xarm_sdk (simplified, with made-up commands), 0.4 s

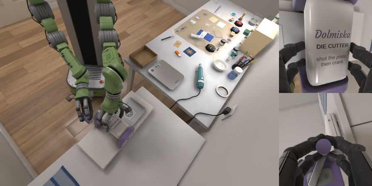R 753 154 58, 97 21 -14, -17 15 -97, 0, tips 21 -6 145, 18 4 144, -18 10 145, -18 -14 148. L 784 278 109, 38 -7 -92, 72 -61 34, 73, tips 18 47 146, 18 -42 146, -18 -45 146, -18 42 146. Camera 1012 312 771, -50 14 -86, 4 99 14
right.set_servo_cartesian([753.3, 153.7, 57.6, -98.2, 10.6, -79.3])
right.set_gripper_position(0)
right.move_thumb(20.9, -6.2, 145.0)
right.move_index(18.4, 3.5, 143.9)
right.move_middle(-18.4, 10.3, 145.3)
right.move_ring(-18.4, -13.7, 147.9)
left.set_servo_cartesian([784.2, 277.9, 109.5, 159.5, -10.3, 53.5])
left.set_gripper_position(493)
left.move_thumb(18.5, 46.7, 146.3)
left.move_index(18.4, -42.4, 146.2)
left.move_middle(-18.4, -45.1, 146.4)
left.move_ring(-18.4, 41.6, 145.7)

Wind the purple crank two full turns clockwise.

right.set_servo_cartesian([712.4, 188.9, 30.2, -91.3, 1.3, -79.8])
right.move_thumb(18.5, 19.0, 128.3)
right.move_index(18.4, -28.4, 120.2)
right.move_middle(-18.4, -27.9, 119.7)
right.move_ring(-18.4, 29.9, 117.1)
left.set_servo_cartesian([783.7, 277.5, 101.5, 158.8, -9.5, 54.0])
left.set_gripper_position(391)
left.move_thumb(18.4, 16.1, 141.5)
left.move_index(18.4, 3.5, 132.3)
left.move_middle(-18.4, 1.1, 133.6)
left.move_ring(-18.4, -4.0, 131.0)
